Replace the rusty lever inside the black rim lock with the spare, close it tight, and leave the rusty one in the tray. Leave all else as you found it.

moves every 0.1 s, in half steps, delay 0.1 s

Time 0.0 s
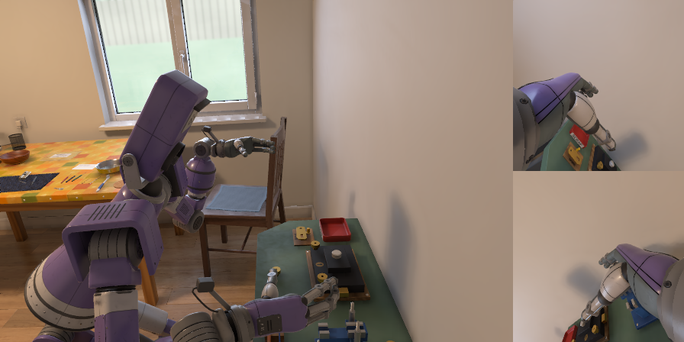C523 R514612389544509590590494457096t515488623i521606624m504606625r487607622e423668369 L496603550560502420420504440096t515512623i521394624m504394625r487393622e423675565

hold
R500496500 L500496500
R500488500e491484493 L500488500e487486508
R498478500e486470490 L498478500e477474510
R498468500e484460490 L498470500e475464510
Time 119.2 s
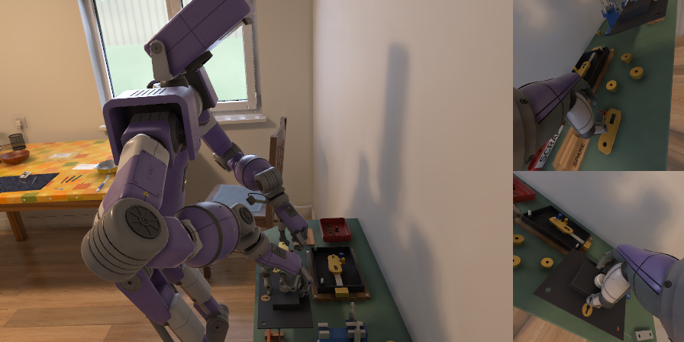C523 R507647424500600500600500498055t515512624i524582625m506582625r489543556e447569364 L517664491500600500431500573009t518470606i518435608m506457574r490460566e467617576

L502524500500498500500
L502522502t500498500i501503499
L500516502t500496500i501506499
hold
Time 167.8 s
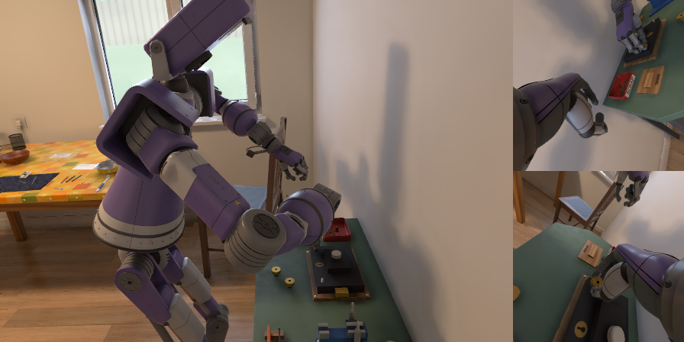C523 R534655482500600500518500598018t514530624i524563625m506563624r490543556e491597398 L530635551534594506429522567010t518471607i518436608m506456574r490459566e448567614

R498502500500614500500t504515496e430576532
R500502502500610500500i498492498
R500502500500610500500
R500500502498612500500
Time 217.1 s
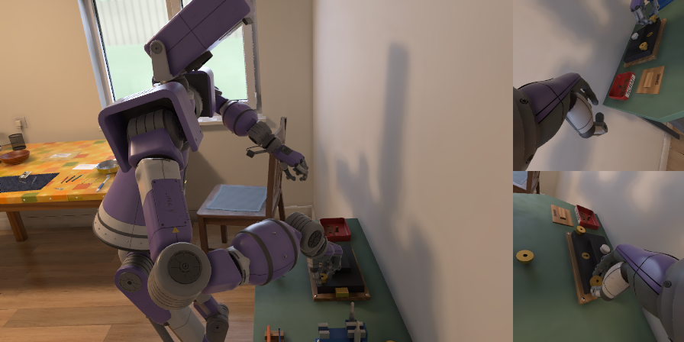C523 R533655444500600500571500571018t514531624i524564625m506564624r490540562e458601380 L530635551534594506429522567010t518471607i518436608m506456574r490459566e448567614

R502500500500616498500t507521493r500501497
R502498500500618498500t510521493r500501497
R500498500500616500500t513518494i498491497
R499498504500580500500t514515495i498492497m499495498r500501498
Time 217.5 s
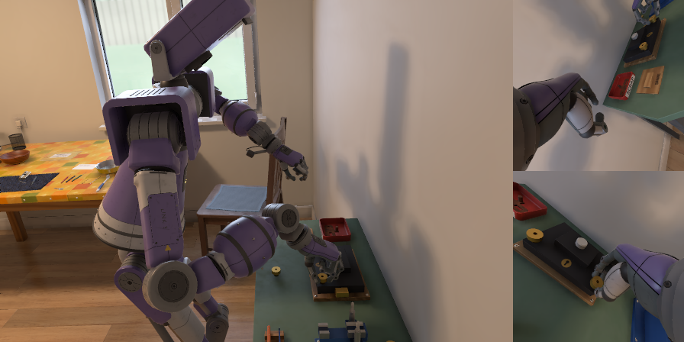C523 R533655444500600500600500498015t507533623i525563625m507561624r490541558e449619398 L530635551534594506429522567010t518471607i518436608m506456574r490459566e448567614

R499498506498536500500t514512497i498493498m499497499
Rt514509498i498493498m499499500r500501499
Rt514508498i498492498r500501499
Rt512507499i498494498m500500501r500501500
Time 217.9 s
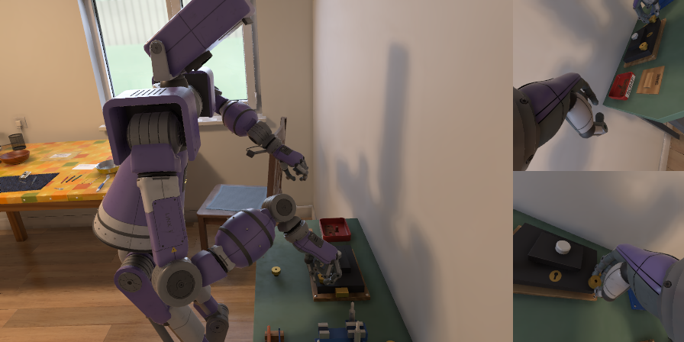C523 R532655443500600500593500463013t508534622i524564625m506560623r490542556e449625410 L530635551534594506429522567010t518471607i518436608m506456574r490459566e448567614

Rt504503499i499497499m501500500
Rt499501500i501500500r500499500
Rt499500499i501501500m500501499r500499500
Rt501499500i500502500m500502500
Rt502498500i500503500m500503500
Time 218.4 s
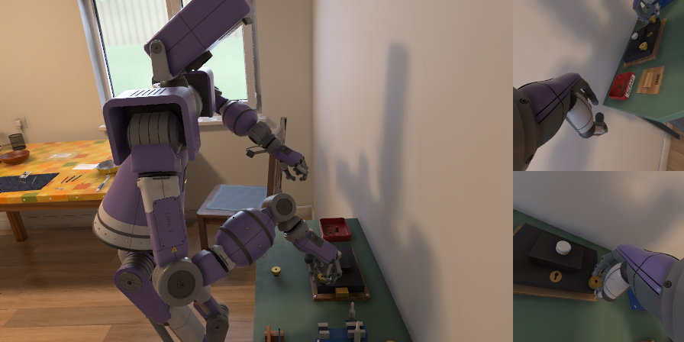C523 R532655443500600500593500463015t506533623i525565625m506560623r490542556e449625410 L530635551534594506429522567010t518471607i518436608m506456574r490459566e448567614

Rt502495500i500504500m500505500r500500501
Rt506491501i500505500m500509501r500499505
Rt508490501i499503500m500510501r500499506
R500500500t506495501m500505501r500499506
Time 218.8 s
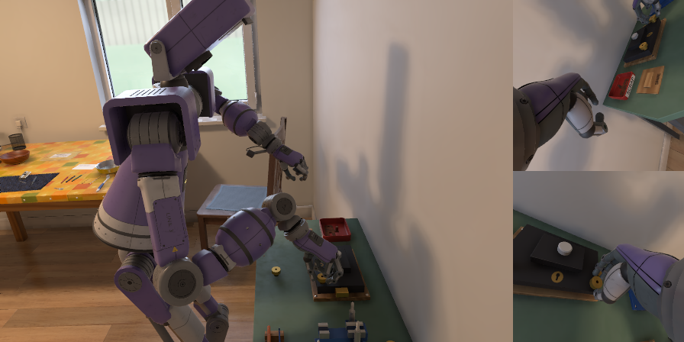C523 R532655444500600500593500463026t509527623i525570625m506567624r490542557e449625411 L530635551534594506429522567010t518471607i518436608m506456574r490459566e448567614

Rt503499501m500501501r500499505
R500486500
R500468498500500498500r500500503
R495452493499492492500
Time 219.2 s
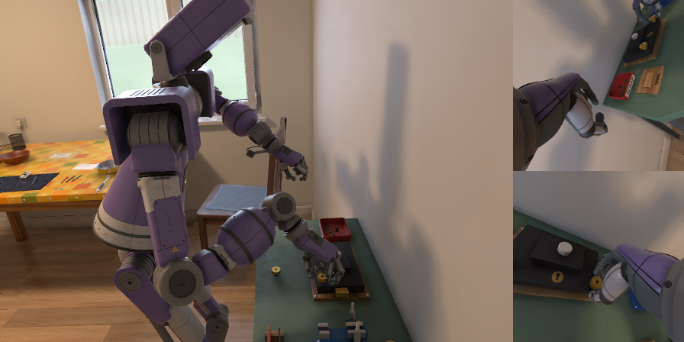C523 R532654444500600500593500463034t515522624i524571625m506572625r490540564e450625411 L530635551534594506429522567010t518471607i518436608m506456574r490459566e448567614

R486446486496482482500
R476448473492470469500
R469456464490460459500e414436393
R471466468493462463500e418426400
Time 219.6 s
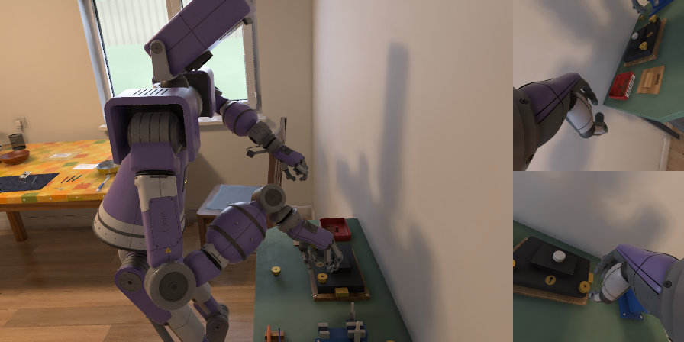C523 R530643441513599497596487475034t515523624i524571625m506571625r490540566e444621402 L530635551534594506429522567010t518471607i518436608m506456574r490459566e448567614

R479476479494470473500
R488486489496482484500
hold
hold
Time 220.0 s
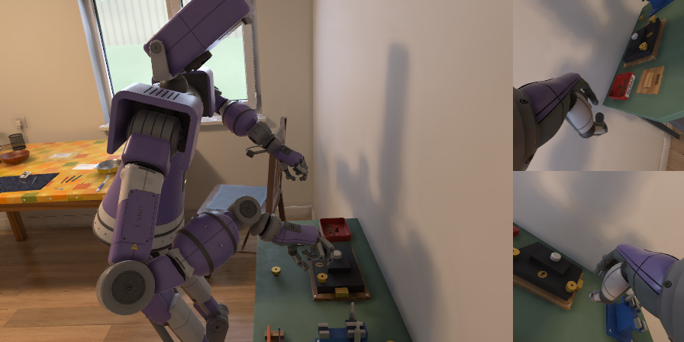C523 R526638436534594498594466497034t515523624i524571625m506571625r490540566e431609387 L530635551534594506429522567010t518471607i518436608m506456574r490459566e448567614

hold
hold
hold
hold
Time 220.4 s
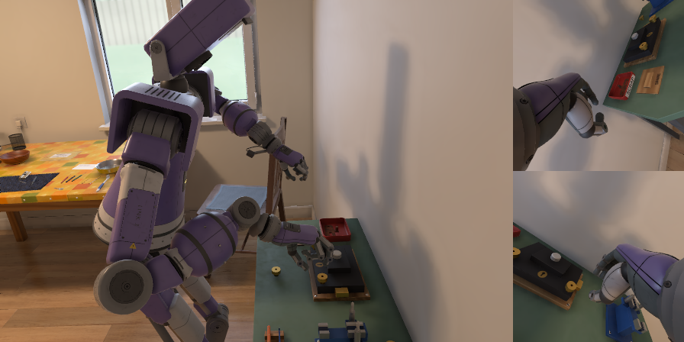C523 R526638436534594498594466498034t515523624i524571625m506571625r490540566e431609386 L530635551534594506429522567010t518471607i518436608m506456574r490459566e448567614

hold
hold
hold
hold
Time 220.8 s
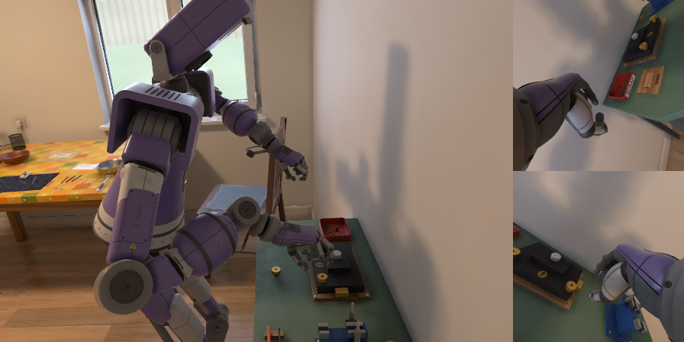C523 R526638436534594498594466498034t515523624i524571625m506571625r490540566e431609387 L530635551534594506429522567010t518471607i518436608m506456574r490459566e448567614

done
